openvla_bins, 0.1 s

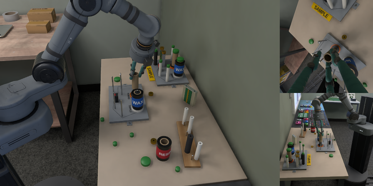R -25 -92 1039, -21 51 83, 98 18 13, 37. Base. Camera 718, 0 -78 -62

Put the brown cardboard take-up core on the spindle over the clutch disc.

128 133 132 128 128 128 63 128 128 128
